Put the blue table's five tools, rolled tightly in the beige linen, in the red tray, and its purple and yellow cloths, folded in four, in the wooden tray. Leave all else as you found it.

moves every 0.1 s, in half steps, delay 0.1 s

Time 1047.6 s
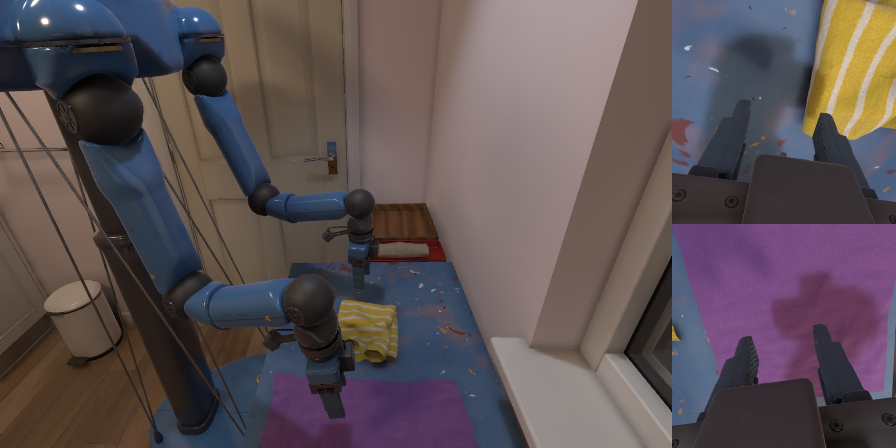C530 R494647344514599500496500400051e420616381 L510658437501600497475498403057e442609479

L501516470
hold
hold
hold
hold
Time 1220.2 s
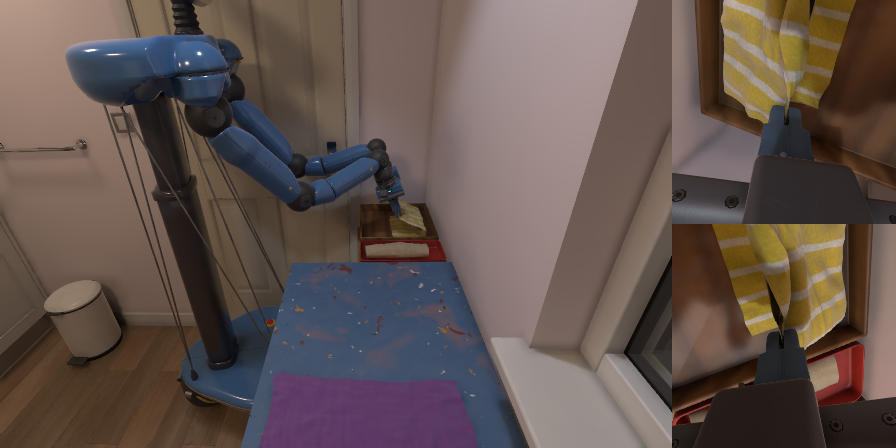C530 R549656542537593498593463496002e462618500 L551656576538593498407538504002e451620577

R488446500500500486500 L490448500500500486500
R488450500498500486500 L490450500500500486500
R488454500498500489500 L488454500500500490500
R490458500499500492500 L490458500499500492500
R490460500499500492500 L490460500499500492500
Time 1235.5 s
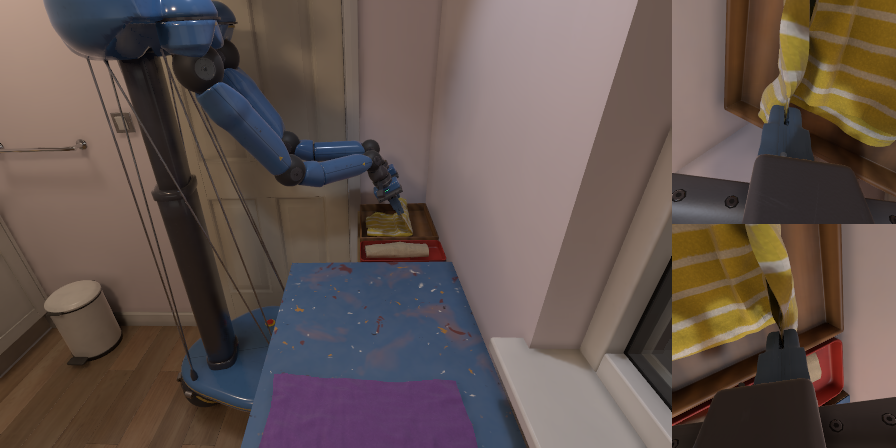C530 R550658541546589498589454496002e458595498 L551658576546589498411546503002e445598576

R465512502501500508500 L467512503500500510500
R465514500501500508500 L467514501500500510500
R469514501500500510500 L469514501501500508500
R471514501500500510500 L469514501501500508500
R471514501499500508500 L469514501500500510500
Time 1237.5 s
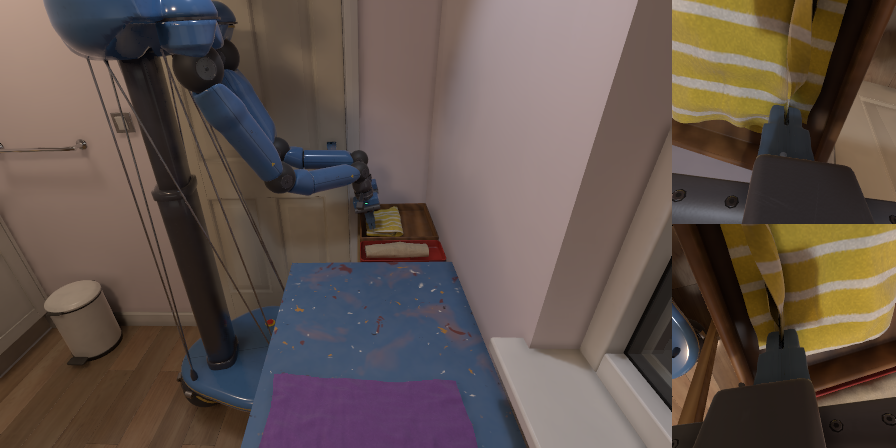C530 R525673543521598499598479496002e450599496 L526674577521598499402521504002e435602576

hold
hold
hold
L500498500
hold
L500498500
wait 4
Re500506500 L498498500e500506500
Re498514498 Le498514500
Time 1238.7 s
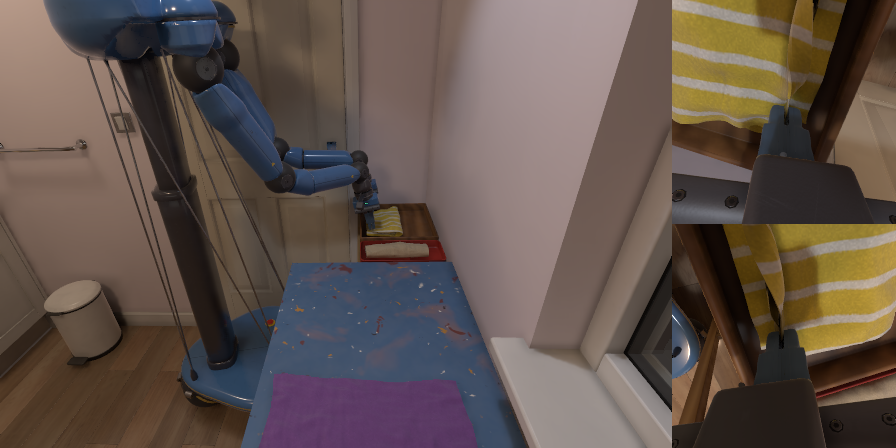C530 R525673543521598499598479496002e450600496 L526673577521598499402521504002e435603576

R500498500e496522497 Le498522500
Re496528497 Le498526500
Re496534497 L500498500e498532500
Re496538497 Le500536500
Re498540498 Le500538500
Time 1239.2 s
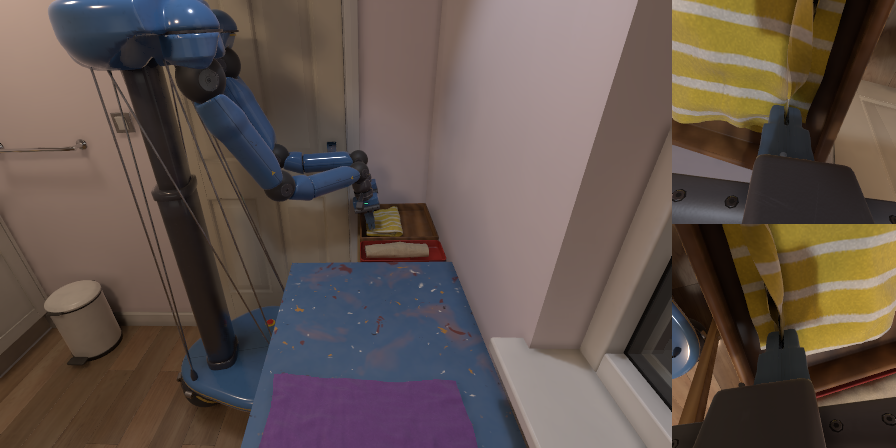C530 R525673543521598499598479496002e449608495 L526673577521598499402521504002e434611576

Re498540498 Le500538500
Re500540500 Le502538500
Re502540500 Le504538501
Re502538500 Le504538501
Re502536500 Le504534501
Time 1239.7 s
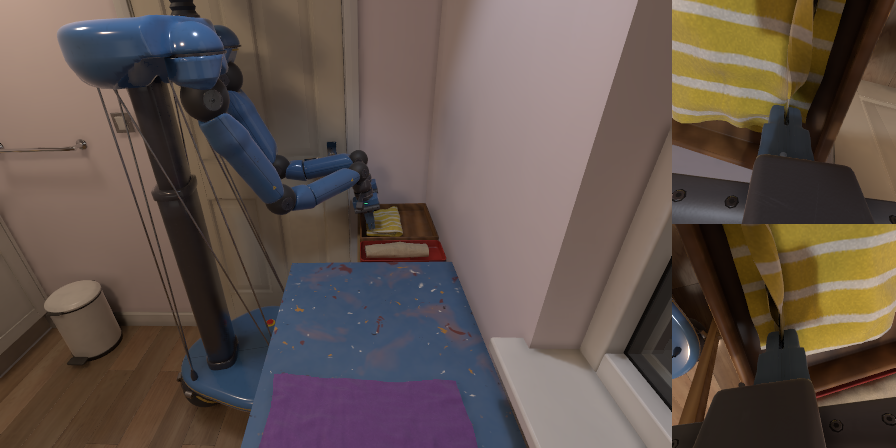C530 R525673543521598499598479496002e449619495 L526673577521598499402521504002e434622576

Re502530502 Le506530501
R500500500e504526503 L500500500e506524501
Re502520500 Le504520501
hold
Re502508500 Le504506501
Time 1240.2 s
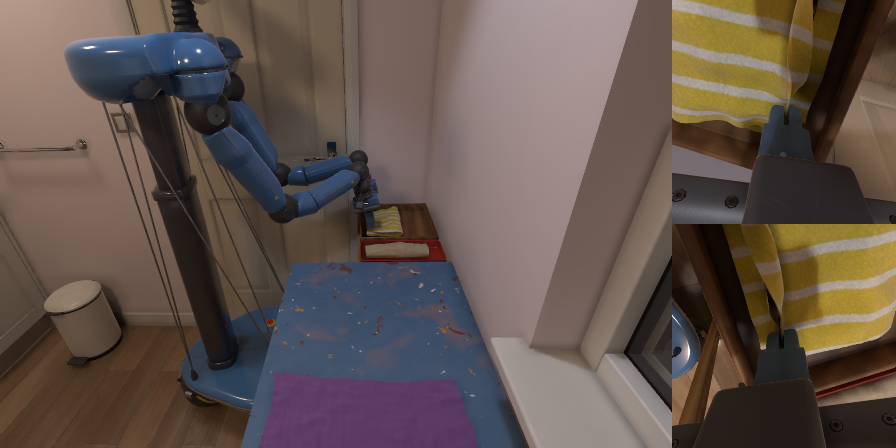C530 R525673543521598499598479496002e450625495 L526673577521598499402521504002e435628576

hold
R498502498
hold
hold
R500500500
R500504500500500502500 L502506500500500502500
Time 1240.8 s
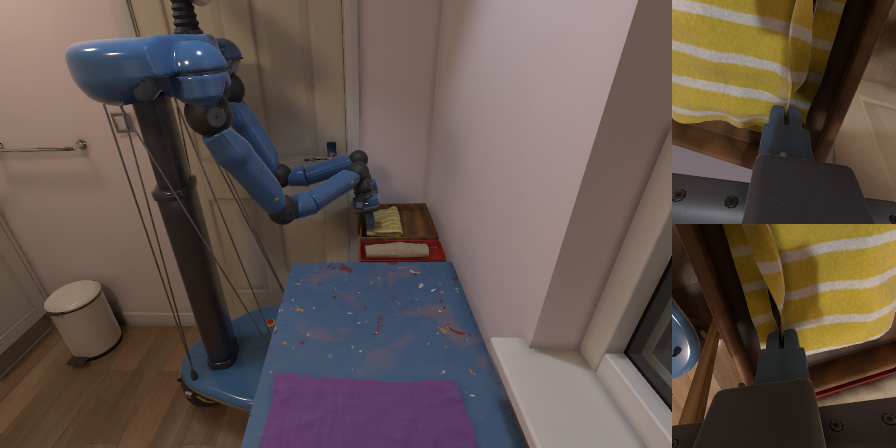C530 R525673543521598499598479496002e450626495 L526673577521598499402521504002e435629576

R502510500501500506500 L506512501499500506500
R502516500501500508500 L508516501500500510500
R502518498500500510500 L508518501500500510500
R502514498500500510500 L508516501501500508500
R500512500501500508500 L504514503501500508500
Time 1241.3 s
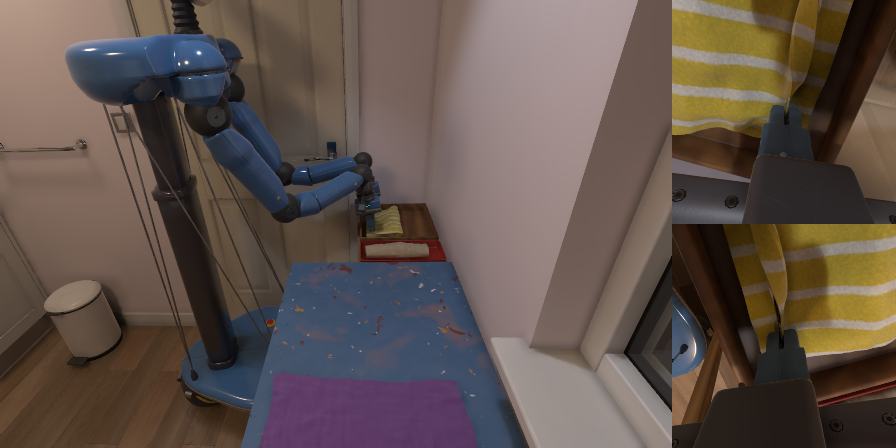C530 R525677543514599500599486496002e453624496 L528677577514599499401514504002e440626577

R498512500499502508500 L502510502501500508500
R500510500499502506500 L500510500501500506500
R500508500501500504500 L500510500501500504500
R500510498501500504500 L500510500501500504500
R500508498499500504500 L498508500499500506500
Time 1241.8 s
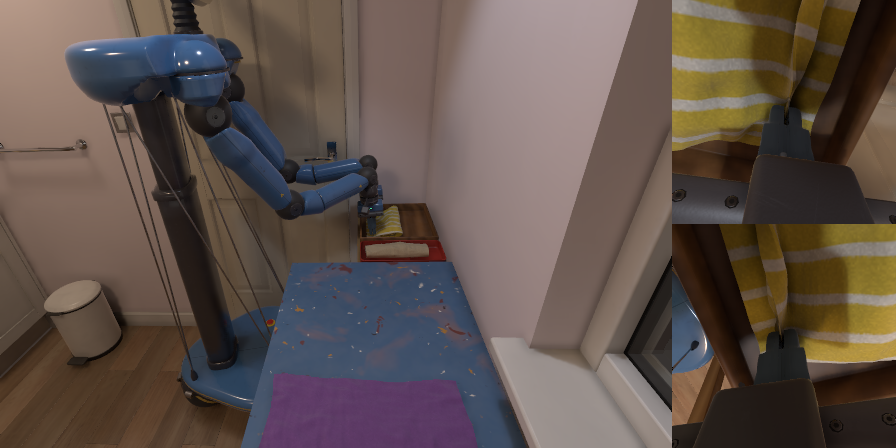C530 R525680543508600500600492495002e456623497 L529680578508600500400508504002e444624577

R500506500499500504500 L498508500499500506500
R502506500499500504500 L500510500
R504504499 L504510499
R509504497500500502500 L508508499502500502500
R514504498 L512508500
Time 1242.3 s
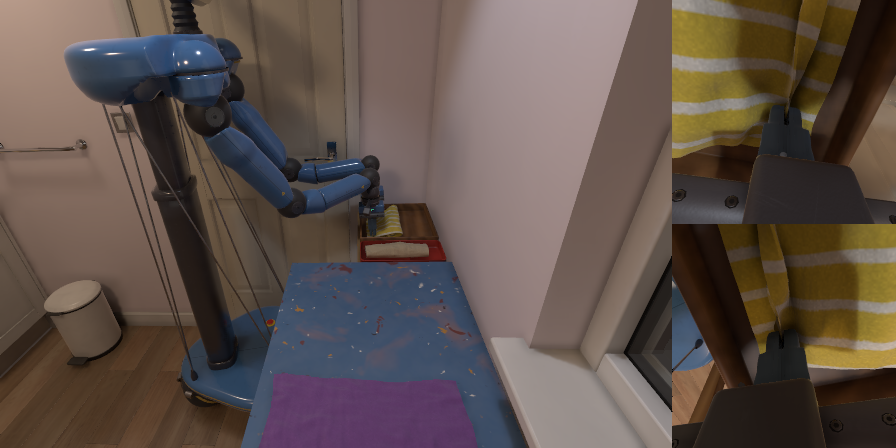C530 R526681543505600500600495495002e457622498 L530680578505600500400505504002e447623577

R518502499 L516508499
R523502498 L520508499
R525502498 L522508500
R523502498 L522508500
R522502500 L522508502
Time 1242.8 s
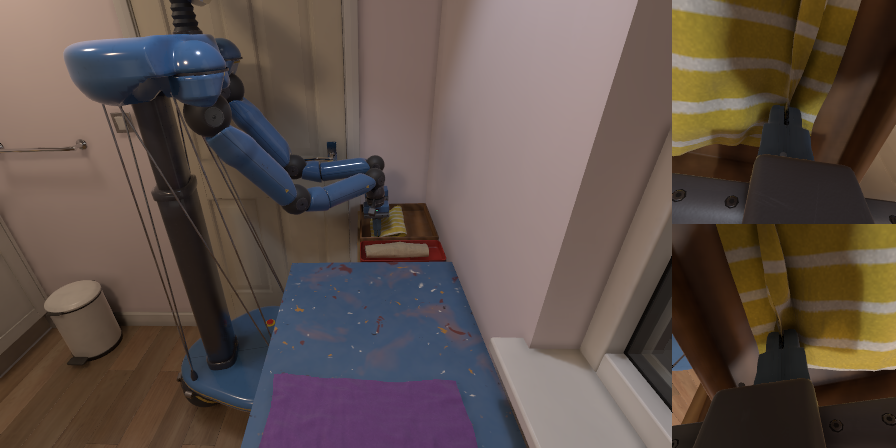C530 R531681542505600500600495495002e462618499 L534680577505600500400505504002e452619576

R520502499 L520508501
R518502499 L516508501
R514502500 L514508500500500500500
R508504499500500502510 L510508502500500502510
R504502499501500504506 L504508501499500504506
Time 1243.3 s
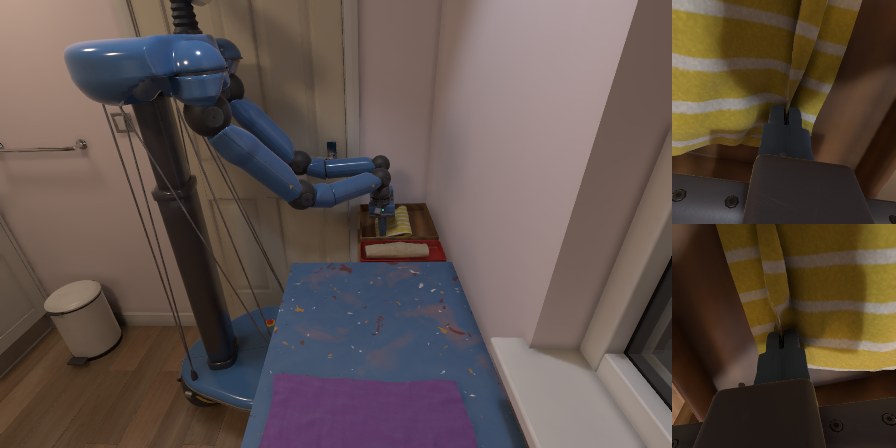C530 R535681542505600500600495495002e466616500 L539680577505600500400505504002e457615577

R502502500501500506510 L500508502501500508510
R500504500499500508500 L496508501501500508500
R496502499500500510516 L496504499501500508506
R494498501501500508500 L494500499501500508500
R492498501499500506512 L492500501501500506506
